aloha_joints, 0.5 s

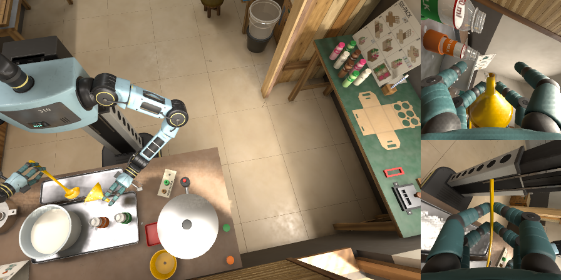R joints 90 70 -124 121 -53 75 79, 206 -191 191, -69 42 -59, -36 51 78, 0, tips 18 -6 129, 19 9 128, -19 8 129, -19 -6 129. L joints 19 60 -82 109 -114 -42 -7, 400 96 159, 72 -69 4, 21 27 94, 72, tips 19 44 131, 19 -45 131, -19 -14 129, -19 14 129. Torso joints 764. Base. Camera 593 510 1192, -35 7 -93, 19 98 0
[0.335, 1.047, -1.424, 1.909, -1.983, -0.731, -0.130, 0.65, 0.019, 0.044, 0.131, 0.019, -0.045, 0.131, -0.019, -0.014, 0.129, -0.019, 0.014, 0.129, 1.568, 1.217, -2.165, 2.105, -0.919, 1.317, 1.378, 0.00, 0.018, -0.006, 0.129, 0.019, 0.009, 0.128, -0.019, 0.008, 0.129, -0.019, -0.006, 0.129, 0.764, 0.000, 0.000, 0.000]

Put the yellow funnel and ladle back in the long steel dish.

[0.302, 1.101, -1.448, 1.916, -2.394, -0.646, -0.901, 0.65, 0.019, 0.044, 0.131, 0.019, -0.045, 0.131, -0.019, 0.001, 0.123, -0.019, -0.002, 0.123, 1.401, 1.111, -2.187, 2.243, -1.957, 1.123, 1.242, 0.00, 0.018, 0.017, 0.114, 0.020, -0.026, 0.101, -0.018, -0.026, 0.102, -0.018, 0.026, 0.105, 0.763, 0.000, 0.000, 0.000]
